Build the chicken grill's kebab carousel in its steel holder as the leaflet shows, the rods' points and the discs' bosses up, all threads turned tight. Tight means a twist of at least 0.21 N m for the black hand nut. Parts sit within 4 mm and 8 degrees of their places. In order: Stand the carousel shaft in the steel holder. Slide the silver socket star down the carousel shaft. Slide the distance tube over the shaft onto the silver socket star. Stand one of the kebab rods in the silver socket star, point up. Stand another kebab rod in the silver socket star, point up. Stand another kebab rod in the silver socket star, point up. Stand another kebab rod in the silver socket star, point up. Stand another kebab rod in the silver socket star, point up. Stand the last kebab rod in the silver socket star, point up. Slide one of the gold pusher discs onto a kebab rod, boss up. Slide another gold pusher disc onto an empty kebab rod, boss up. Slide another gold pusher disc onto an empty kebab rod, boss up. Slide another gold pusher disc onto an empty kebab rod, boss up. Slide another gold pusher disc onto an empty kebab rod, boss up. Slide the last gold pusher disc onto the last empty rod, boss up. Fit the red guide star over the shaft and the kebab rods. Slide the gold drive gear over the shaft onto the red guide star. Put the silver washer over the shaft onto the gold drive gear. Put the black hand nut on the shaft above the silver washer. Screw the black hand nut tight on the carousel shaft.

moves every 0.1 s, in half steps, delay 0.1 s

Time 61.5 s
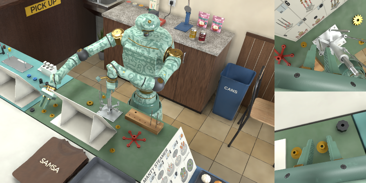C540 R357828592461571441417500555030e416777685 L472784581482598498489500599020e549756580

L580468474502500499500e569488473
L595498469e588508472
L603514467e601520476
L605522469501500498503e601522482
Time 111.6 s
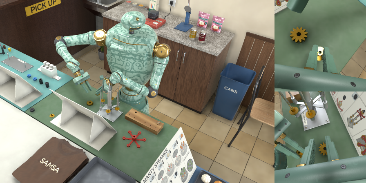C540 R436809617554571455437498422024e373764707 L446826636429571498497500600013e550821638

hold
hold
hold
L504496501
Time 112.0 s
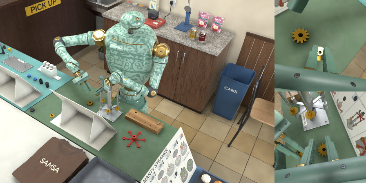C540 R436809617555571455438498421024e371764704 L446826636429570497496500600013e549821639

L534472509500506500500
L567444515500510500500
L580426510500512500500
L579422497500514500500
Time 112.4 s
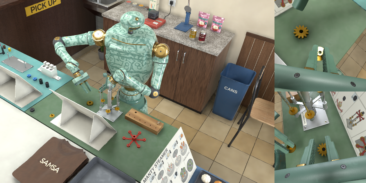C540 R436809617555571455438498421024e371764704 L455818637429570500500500600013e553820637

L573420485502514499500
L569416473502512499500
L564414464500512500500
L559414459500512500500e538432424
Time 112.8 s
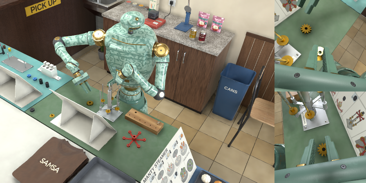C540 R436809617555571455438498421024e371764704 L470801633429570507510500600013e561813624

L557416452502512499500e540428432
L554418444502510499500e542428439
L548422438500510500500e542432452
L543428429500510500500e535438463
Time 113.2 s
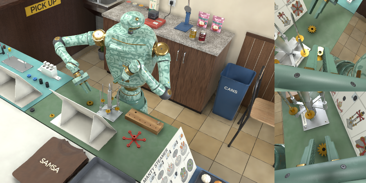C540 R436809617555571455438498421024e371764704 L480787624430571512517500599013e569799610

L531446416500508500500e524454474
L519468411500508500500e512472484
L507486439
hold
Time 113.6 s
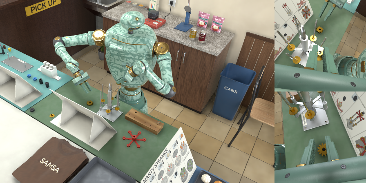C540 R436809617555571455438498421024e371764704 L487776607431571517523500597013e574789604

L500498500
hold
L502500501
L504504501
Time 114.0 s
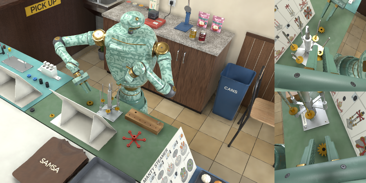C540 R436809617555571455438498421024e371764704 L487775604431571516524500597013e574788603

L507508502499500498500
L507512502
L502514501
L500524500
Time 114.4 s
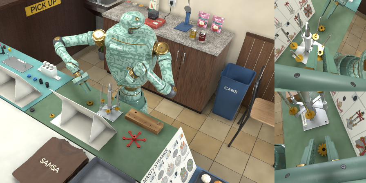C540 R436809617555571455438498421024e371764704 L488777605432572516524500597013e576789604

L501532502
L501524502
hold
hold
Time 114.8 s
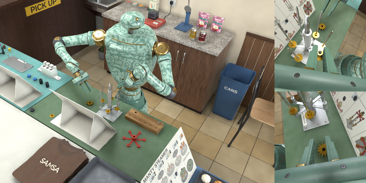C540 R436809617555571455438498421024e371764704 L488782605432571516524500597013e576793607

hold
L500538500499500498500e497530520
L498578499e498558542
L498596501e500570556
L501594502e501564560
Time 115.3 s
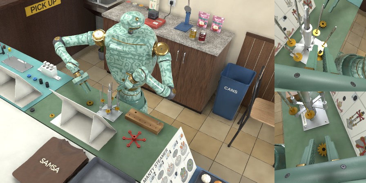C540 R436809617555571455438498421024e371764704 L487790604432572516524500597013e576799611

L502594501499500498500e502558562
L502590501e499550561
L501568502
L501546502
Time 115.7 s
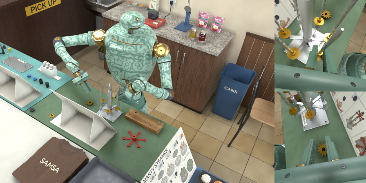C540 R436809617555571455438498421024e371764704 L487810604433572517524500597013e576812624

L502520501
hold
hold
hold
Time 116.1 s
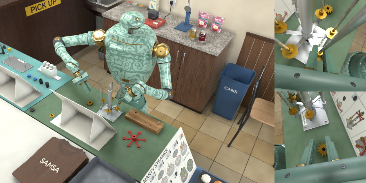C540 R436809617555571455438498421024e371764704 L487816604433572516524501597013e577815628

hold
hold
R460504497500514500500 L501498502500500500511
R418510491500528500503 L504496501
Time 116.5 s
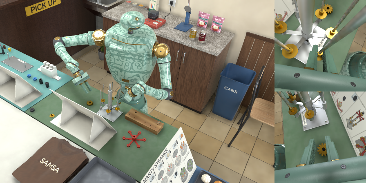C540 R436809617555571455438498421024e371764704 L487816604433572516524501597013e577815628

R398514487500534500500 L520478496
R396516481500534500500 L537462485499498498505
R398516472500532500500 L553466455500488494500e537466470
R402516467500528500500 L558484428502478487506e533466469
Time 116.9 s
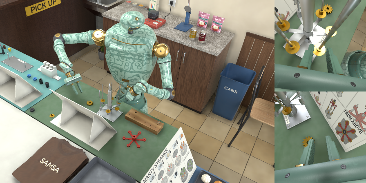C540 R417811614544570444422499437027e370760712 L491812603433573515523501597029e581812625

R404518460500526500500 L552504409503472482500e519468471
R409520452501526502503 L543522399503470480506e505474474
R413520445501524502500 L536532395503470480500e491480476
R419522439500522500500 L536536395503470480505e484482474
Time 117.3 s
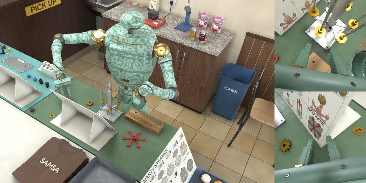C540 R396815606533570437412499453030e370761711 L502812585440580505505497600041e585805619

R427526432500518500500 L532538397503468480500e477482473
R435530428500516500500 L532538397502468479500e469482474
R449536421501514502500 L532538399500468479500
R464540423501514502500 L532538399500468479500
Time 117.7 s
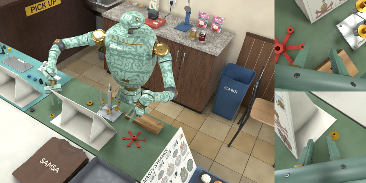C540 R380821592525571433406500466030e372768699 L508820562452587495482496598046e580801614

R483526449 L534536398500468479500
R494508481 L535528406501470481500
L523514445500480487500
R502498501 L507504481498492494500
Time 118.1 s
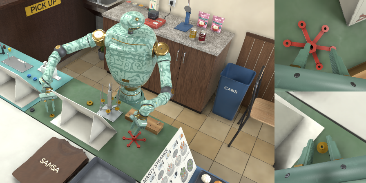C540 R374826581520571433404500471030e375773689 L515827541467593488460498592046e571795607

hold
L500500500
hold
hold
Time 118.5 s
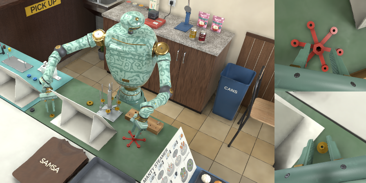C540 R375826581520571432404500472030e375773689 L516828538469594486457500590046e570793606

hold
R502500499
hold
R500498500
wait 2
R503526503498500501500
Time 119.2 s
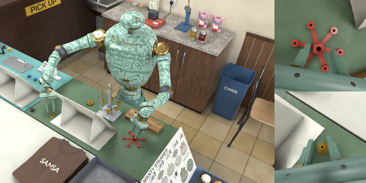C540 R375826581520571432404500471030e375773689 L516828538469594486457500590046e570793606

R503550503498500501495
R501546504
R501524502
R501508502
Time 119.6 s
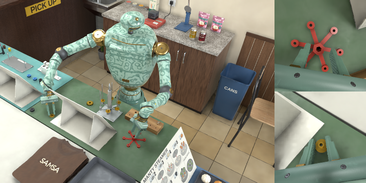C540 R375834581520570432404499471025e376777688 L516828538469594486457500590046e570794606

hold
hold
R500498500500500500475
hold
hold
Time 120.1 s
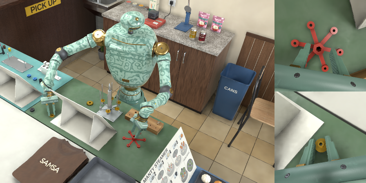C540 R375835581520570432404499472013e377777688 L516828538469594486457500590046e570793606

hold
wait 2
R504460522
R510420539e471446550
R515398550500496500500
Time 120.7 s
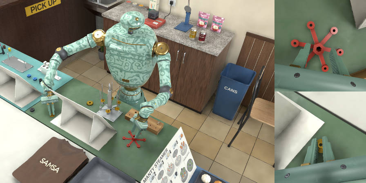C540 R375832583520570432404499472012e376776690 L516828538469594486457500590046e570794606

R525398549499492498500
R534400544499488498500
R542400537501486498500
R553402530502484499500
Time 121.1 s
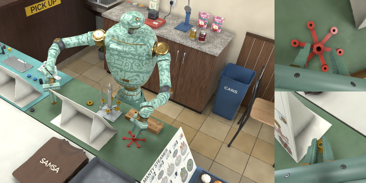C540 R379814592522570432405499469012e371764702 L516828538469594486457500590046e570793606

R566406524500482500500
R575414515499478498500
R584418508501476498500
R592426500502472499500
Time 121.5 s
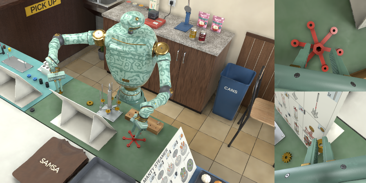C540 R393792598531570435410499456011e370758705 L516828538469594486457500590046e570793606

R598434494500470500500
R603444488499468498500e508492437
R606454485499466498500e512490430
R607462483500462500500
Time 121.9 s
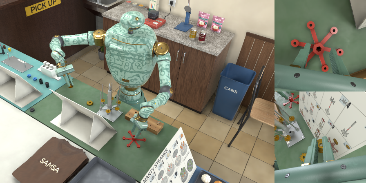C540 R411780597542570442419499441011e371757695 L516828538469594486457500590046e570793606

R607472481500462500500
R603480482499462498500
R599488483499462498500
R592494485500462500500
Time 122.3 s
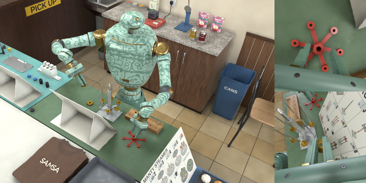C540 R436773592557570458441500419011e375756678 L516828538469594486457500590046e570793606

R588500488500462500500
R587506491499460498500
R577510494499464498500
R548506498498478501500
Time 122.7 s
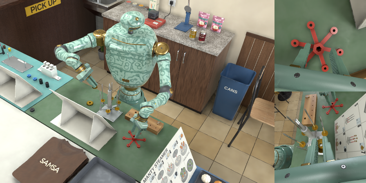C540 R455773589567570477467500406011e385758661 L516828538469594486457500590046e570793606

hold
hold
hold
hold
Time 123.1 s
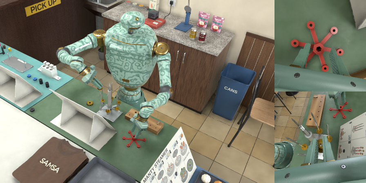C540 R461774588569571483476499403011e388758657 L516828538469594486457500590046e570793606

hold
R502512501501500502500
R503526503499500504500
R503534503
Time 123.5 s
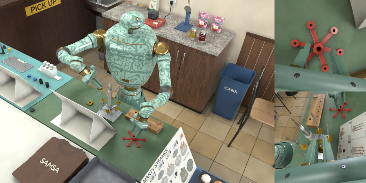C540 R461775588568571483476499403011e388759657 L516828538469594486457500590046e570793606

R501530502
R498518501
hold
hold
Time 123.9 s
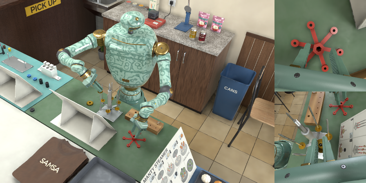C540 R461781588567572482476498403011e388762658 L516828538469594486457500590046e570793606

hold
hold
R503538503501500502500
R503576503
R501594504e502544512
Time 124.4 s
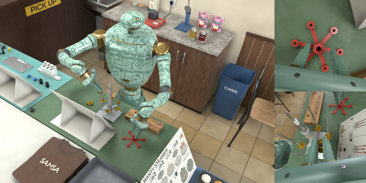C540 R461784588567572482476498403011e388763658 L516828538469594486457500590046e570793606

R501592502
R501590502
R501588504
R501568502
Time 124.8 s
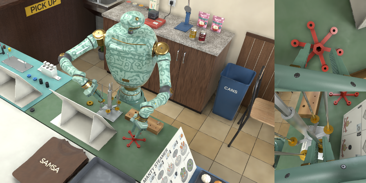C540 R462804588567572483476499403011e389773660 L516828538469594486457500590046e570793606

R501544502
R501520502
hold
hold
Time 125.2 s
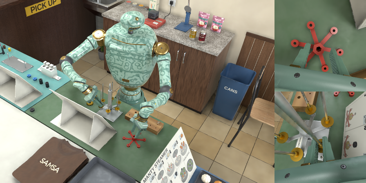C540 R461814588567572482476498403011e390779662 L516828538469594486457500590046e570793606

hold
hold
hold
R502498501500500500512 L498528499498498501500
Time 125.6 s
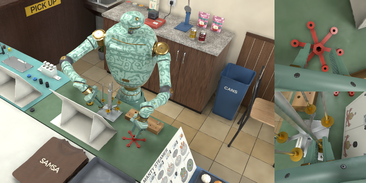C540 R461814588566573482476498403011e390779662 L516828538469594486457500590046e570793606

R499496502 L497552497498498501496
R487482506 L498548499498500501500
R467466510501500502512 L500524500
R449462519503500510500 L501508502
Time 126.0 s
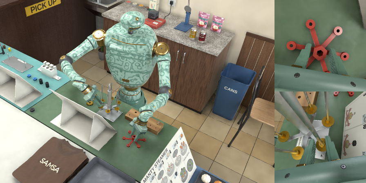C540 R460812589566573482476498403035e390778662 L515836537469594485456500590042e569796607

R440472530506502519513 L501502502500500500460
R448504543508504527500 L500500500500500500460
R459536552509504531514 L500498500500500500490
R469556557512502532500 L500498500500500500490
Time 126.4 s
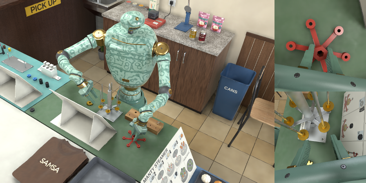C540 R449810596554582484474499403061e384771667 L515837537469594484456500590028e569796608

R473560558512502532506 L502498499500500500490
R469560557510504533500
R465556558510504533500
R460548562510504533500
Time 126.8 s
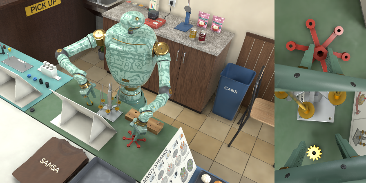C540 R442823608534594490471500404068e381770672 L515837537469594484456500590028e569796608

R459538558509502531500
R472522538506502521500
hold
hold
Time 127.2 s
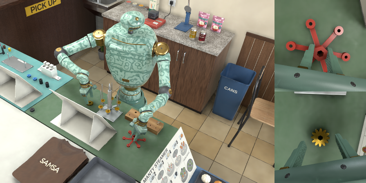C540 R436830618517598494469500405068e379770675 L515837537469594484456500590028e569796608

hold
L498456509500506500500
L496414516500514500500
L494388521500520500500
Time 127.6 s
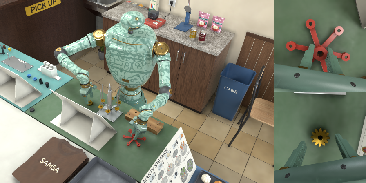C540 R436830618516599495469500405068e379769675 L515834538469594485458500591028e569796607

L488390524500522500500
L485390527500520500500
L483392534501520502500
L478394540502520501500
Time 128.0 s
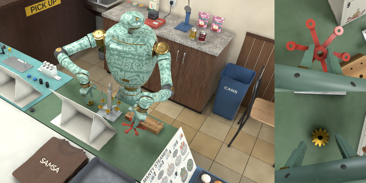C540 R436830618516598495469500405068e379769675 L513809544467594490473501596028e571788603

L473398543502518499500
L465400550500518500500e497446476
L460406556500518500500e494446479
L456414561501518502500
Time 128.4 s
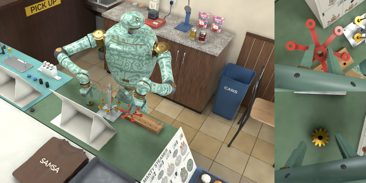C540 R436830618516598495469500405068e379769675 L508791552466594494484501599028e572777598

L451416567501516502500
L446428572501514502500
L441436576500514500500
L436448578502514499500e462460491
